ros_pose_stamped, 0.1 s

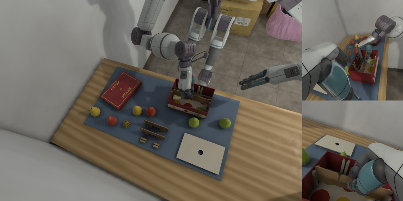R 502 151 105, 3 32 -95, 99 15 8, 0, tips 21 48 153, 29 65 155, 5 66 154. L 385 401 274, -9 -33 -94, -72 67 -17, 119, tips 21 14 152, 30 -130 154, 6 -130 154. Base. Camera 929 300 965, -30 -34 -89, -55 83 -13
right_pose: {position: {x: 0.5020, y: 0.1508, z: 0.1054}, orientation: {x: -0.639, y: -0.752, z: -0.132, w: 0.092}}
right_gripper: {position: 0.0000}
right_thumb: {thumb_x: 0.0214, thumb_y: 0.0478, thumb_z: 0.1529}
right_index: {index_x: 0.0292, index_y: 0.0652, index_z: 0.1546}
right_middle: {middle_x: 0.0054, middle_y: 0.0664, middle_z: 0.1538}
left_pose: {position: {x: 0.3848, y: 0.4012, z: 0.2745}, orientation: {x: 0.378, y: -0.909, z: 0.139, w: 0.107}}
left_gripper: {position: 0.1190}
left_thumb: {thumb_x: 0.0214, thumb_y: 0.0136, thumb_z: 0.1519}
left_index: {index_x: 0.0299, index_y: -0.1297, index_z: 0.1536}
left_middle: {middle_x: 0.0058, middle_y: -0.1302, middle_z: 0.1545}
base: {forward: 0.0000, left: 0.0000, turn_left: 0.000}

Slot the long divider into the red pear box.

right_pose: {position: {x: 0.5023, y: 0.1506, z: 0.0810}, orientation: {x: -0.640, y: -0.752, z: -0.133, w: 0.091}}
right_thumb: {thumb_x: 0.0238, thumb_y: 0.0682, thumb_z: 0.1455}
right_index: {index_x: 0.0288, index_y: 0.0510, index_z: 0.1488}
right_middle: {middle_x: 0.0059, middle_y: 0.0612, middle_z: 0.1515}
left_pose: {position: {x: 0.3848, y: 0.4012, z: 0.2742}, orientation: {x: 0.378, y: -0.909, z: 0.139, w: 0.107}}
left_thumb: {thumb_x: 0.0213, thumb_y: 0.0135, thumb_z: 0.1519}
left_index: {index_x: 0.0299, index_y: -0.1295, index_z: 0.1536}
left_middle: {middle_x: 0.0058, middle_y: -0.1300, middle_z: 0.1545}
base: {forward: 0.0000, left: -0.0001, turn_left: 0.000}
